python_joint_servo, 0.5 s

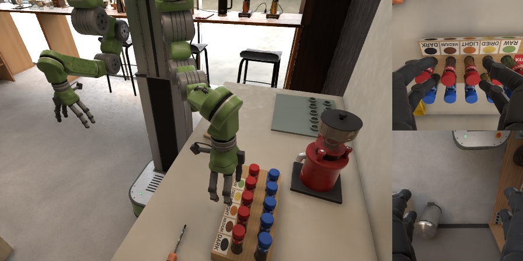R joints -2 -63 96 85 105 165 16, 339 -190 159, 0 0 -100, 0 100 0, 126, tips 18 -74 147, 18 74 147, -18 74 147, -18 -74 147. L joints 34 18 67 29 50 -141 16, 514 512 193, 1 11 -99, -100 6 -1, 69, tips 18 43 147, 18 -42 147, -18 -43 147, -18 42 147. Torso joints 710. Base. Camera 929 591 711, -74 -29 -61, -34 94 -3
right.servo_j([-0.027, -1.102, 1.676, 1.489, 1.828, 2.879, 0.285])
right.gripper.move(0.126)
right.move_thumb(0.018, -0.074, 0.147)
right.move_index(0.018, 0.074, 0.147)
right.move_middle(-0.018, 0.074, 0.147)
right.move_ring(-0.018, -0.074, 0.147)
left.servo_j([0.591, 0.310, 1.166, 0.507, 0.869, -2.461, 0.272])
left.gripper.move(0.069)
left.move_thumb(0.018, 0.043, 0.147)
left.move_index(0.018, -0.042, 0.147)
left.move_middle(-0.018, -0.043, 0.147)
left.move_ring(-0.018, 0.042, 0.147)
torso.move(0.710)
base.move(0.000, 0.000, 0.000)

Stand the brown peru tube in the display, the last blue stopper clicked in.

right.servo_j([-0.028, -1.099, 1.676, 1.487, 1.828, 2.879, 0.286])
left.servo_j([0.497, 0.072, 1.439, 0.496, 0.940, -2.556, 0.436])
left.gripper.move(0.070)
left.move_index(0.018, -0.043, 0.147)
left.move_ring(-0.018, 0.043, 0.147)
